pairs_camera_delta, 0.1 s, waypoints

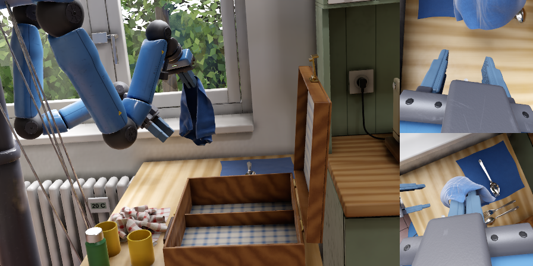R -28 -165 1669, 42 59 69, 90 -14 -42, 6. L -116 6 1799, 74 67 0, -27 30 -91, 54. Base. Camera 659, -10 -95 -28

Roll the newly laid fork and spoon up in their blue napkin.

R: position x=+0 y=+1 z=+1 grip=-6 | L: position x=-1 y=+0 z=+0 rotation rx=+0.3 ry=-0.1 rz=+0.1 | base forward=+0 left=+0 turn_left=+0.0
